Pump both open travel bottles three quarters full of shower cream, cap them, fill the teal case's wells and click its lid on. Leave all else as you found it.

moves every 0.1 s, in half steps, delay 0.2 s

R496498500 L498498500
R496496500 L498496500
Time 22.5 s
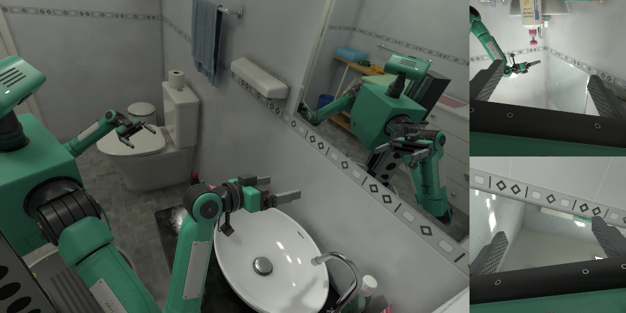C537 R547608364591507541460542581110e483683296 L421667486579507439561478576110e306717496

R498490500e500492500 L498490500e500492500
R498480500e500482500 L498482500e500484498
R496472500e500474500 L496474500e500474498
R496466500e500468500 L496468500e500468498
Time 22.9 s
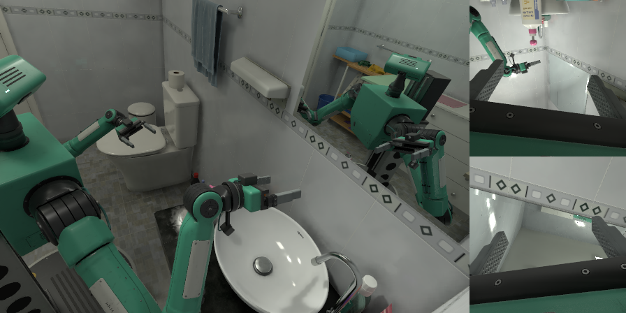C537 R547607364591507541460542581110e483683296 L421665486579507439561478576110e306717496

R496458500e500460500 L498460500e500460500
R498450500e502452498 L498452500e502456502
R496444500e504446498 L498446500e504454506
R496444500e506446498 L498444500e504454506
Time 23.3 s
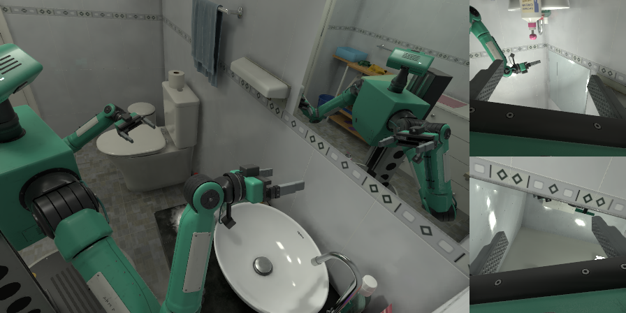C537 R547599364591507541460542581110e483676296 L421658486579507439561478576110e306710496

R496450500e502452500 L498452500e502456502
R498456500e500458500 L496456500e500458498
R498456500e498458500 L496456500e500458498
R496454500e500456500 L498454500e500456500
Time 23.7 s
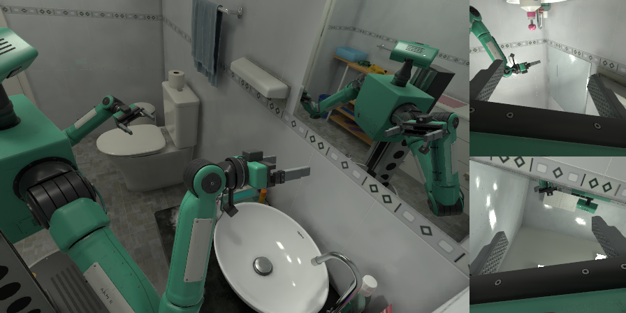C537 R547589364591507541460542581110e484665296 L421648486579507439561478576110e306700497

R496452500e500454500 L498454500e502456500
R496452500e500454500 L498454500e502456500
R496454500e500456500 L498456500e500456500
R496454500e500456500 L498456500e500456500
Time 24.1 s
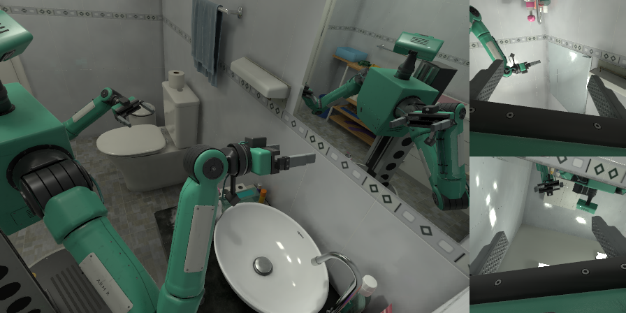C537 R547579364591507541460542581110e484656296 L421638486579507439561478576110e306691497

R498454500e500456500 L496456500e500456500
R498452500e500454498 L496452500e502456500
R496454500e500456500 L496454500e500456500
R496452500e500454500 L498454500e502456500
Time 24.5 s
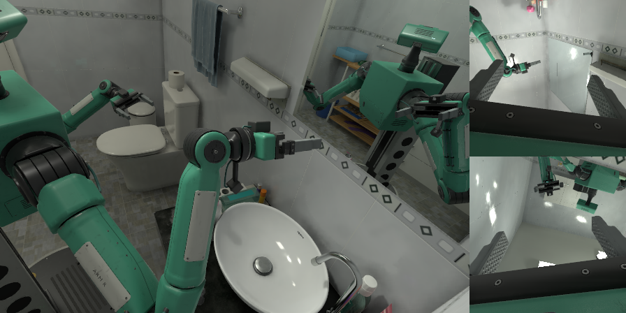C537 R547570364591507541460542581110e484647296 L421629486579507439561478576110e306682497

R496454500e500456500 L498456500e500456500
R496452500e500454498 L498454500e502456500
R496456498e498458500 L496456500e500456500
R496454498e500456500 L496454500e500456500
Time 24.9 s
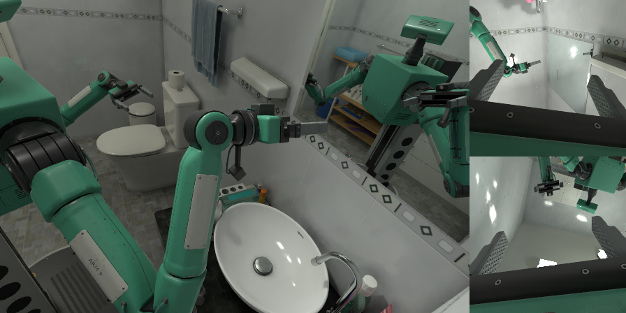C537 R547561364591507541460542581110e484638296 L421620486579507439561478576110e306673497

R496454500e500456500 L496454500e502456500
R496452500e502452500 L498454500e502456500
R496454500e500456500 L498456500e502458500
R496454500e500458500 L498458500e502458500
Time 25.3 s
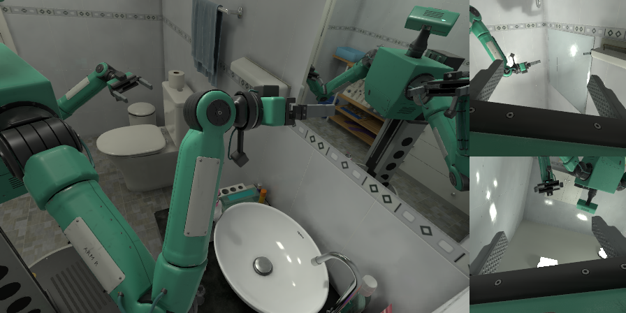C537 R547552364591507541460542581110e484629296 L421611486579507439561478576110e306664497

R496454500e500456500 L496454500e502458500
R496454500e500456500 L496456498e500458500
R496456500e500456500 L496456498e500458500
R496456500e500458500 L498458500e500458500
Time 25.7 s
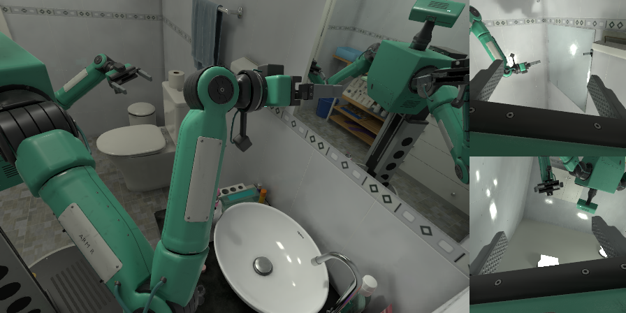C537 R547543364591507541460542581110e484620296 L421602486579507439561478576110e306655497

R496456500e500456500 L498456502e502458500
R496456500e500456500 L496456500e502458498
R496460500e496462500 L496462500e498460496
R496468500e494470502 L496470500e496464494
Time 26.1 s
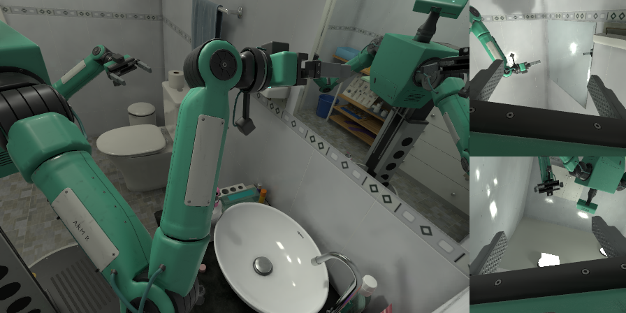C537 R547534364591507541460542581110e484611296 L421593486579507439561478576110e306646497

R496478500e496480502 L498480500e498474496
R496488500 L498488500
R498494500
L496496500
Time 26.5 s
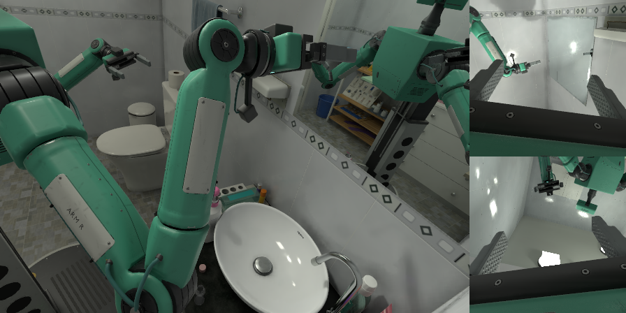C537 R547529364591507541460542581110e483605296 L421588486579507439561478576110e306638496

hold
hold
hold
R490516501500494500500
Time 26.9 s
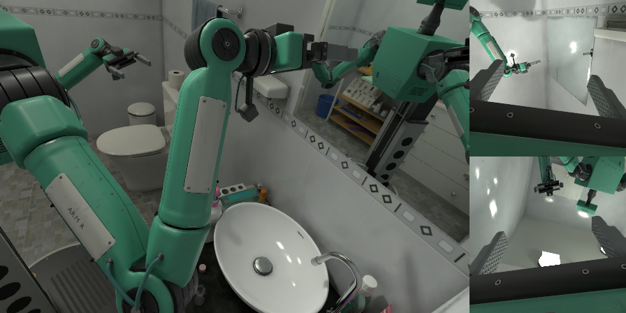C537 R547529364591507541460542581110e483604296 L421588486579507439561478576110e306638496

R482538505502488502500
R471566510504482504500
R465586513506476506500
R458598519507468511500
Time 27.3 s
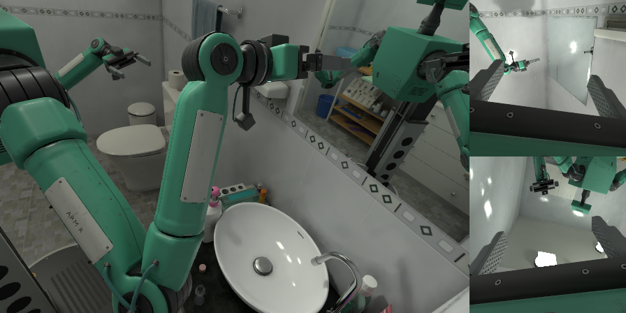C537 R545534365589507546455541579110e481609297 L421588486579507439561478576110e306638496

R454600525513462513500
R449596534521456518500
R446592544528450522500
R446582552536448529500
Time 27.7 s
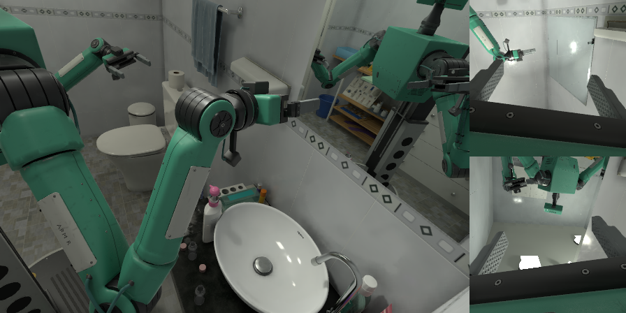C537 R537555369575510566435531569110e466629302 L421587486579507439561478576110e306638496

R448572556545450536489
R451558558551454540500
R456546557555462542482
R458538557557468544500
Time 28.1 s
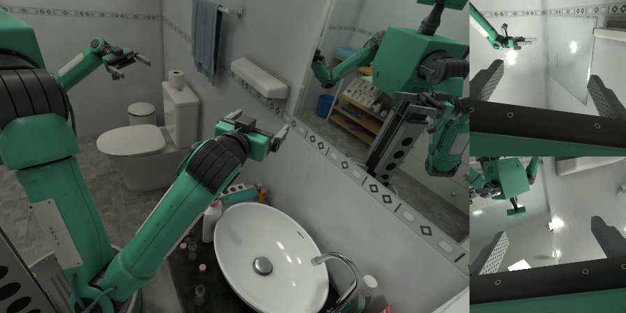C537 R527572380546500589411497546100e449644312 L421587486579507439561478576110e306638496

R462536553558474549492
R468534552558480551500
R472534550558486553492
R474534548556490554500
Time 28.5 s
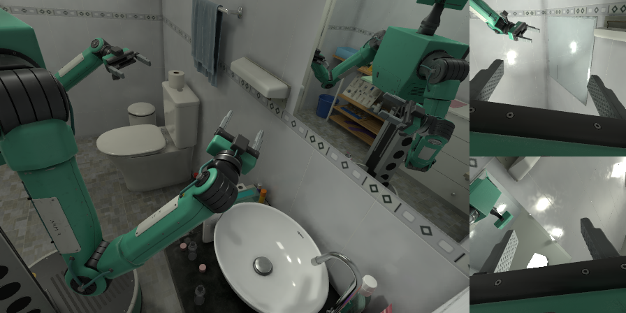C537 R519581391530474592413454516083e435655330 L421587486579507439561478576110e306638496

R477536544554494556493e391510608
R479538542552498558500
R483538539548502556500e394490572
R488526525529502536500e440496497
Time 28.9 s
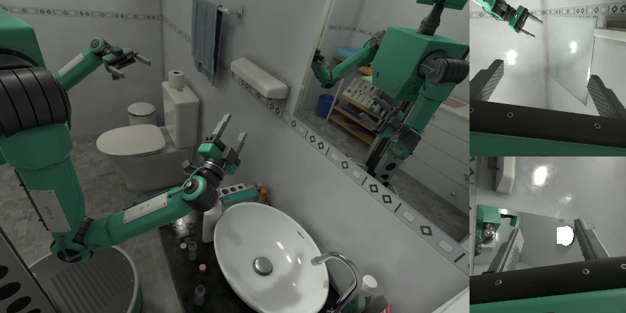C537 R514590402540452578438423486068e414660351 L421587486579507439561478576110e306638496

R496512506511500515500e489502435
Re519502407
Re525498408
Re527496414
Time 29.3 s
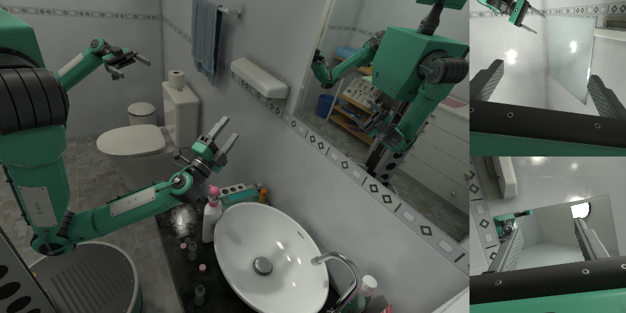C537 R512594406552449569455415471068e400659354 L420587486579507439561478576110e306638496

R495508508507500511493e509494440
R488528523523502534500e467496491
R481546535536506557493e434494525
R477556540541506567500e436492517
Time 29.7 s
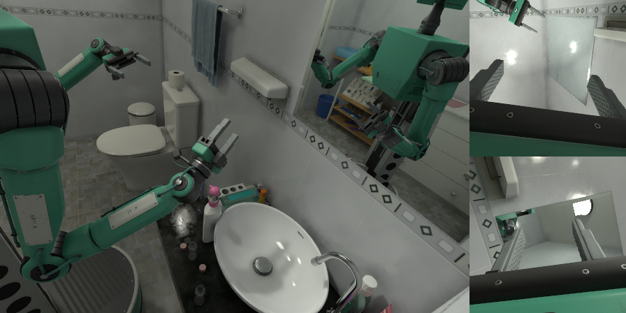C537 R512596407555450567460414468061e404658337 L421587486579507439561478576110e306638496

R475560540539506569497
R475566538535506571500
R471572536530506575500
R465576535526504576500
